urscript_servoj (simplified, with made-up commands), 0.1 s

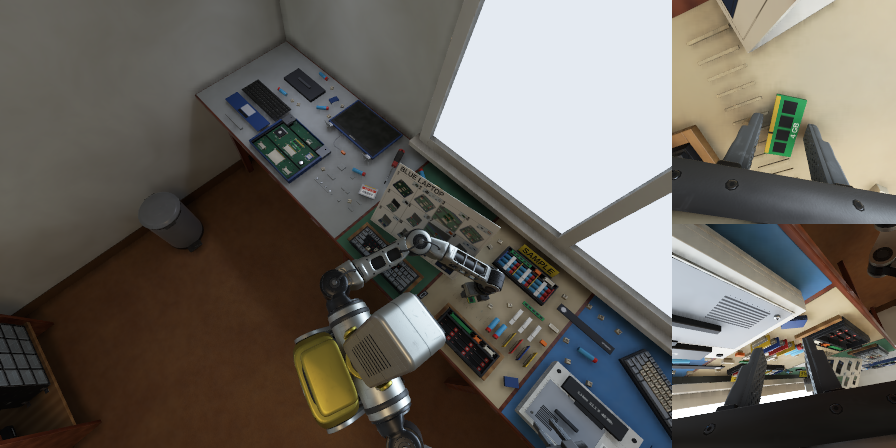R joints 101 70 -115 68 145 -75 89, 483 -397 99, 18 68 -71, -97 26 0, 40. L joints 92 8 -108 61 100 -76 125, 538 44 14, 0 0 -100, 96 -27 0, 45. Torso joints 295. Base. Camera -20 3 1268, 15 39 -91, 92 -40 -2
right: servoj([1.7646, 1.2299, -2.0080, 1.1784, 2.5380, -1.3012, 1.5500])
right: rq_move(162)
left: servoj([1.5979, 0.1475, -1.8805, 1.0610, 1.7481, -1.3241, 2.1854])
left: rq_move(151)
set_torso([0.295])
set_base([0.000, 0.000, 0.0000])

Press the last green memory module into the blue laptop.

right: servoj([1.7630, 1.2266, -2.0079, 1.1739, 2.5395, -1.3026, 1.5492])
left: servoj([1.5934, 0.1528, -1.8790, 1.0645, 1.7469, -1.3145, 2.1837])
left: rq_move(244)
set_base([0.000, 0.000, 0.0002])
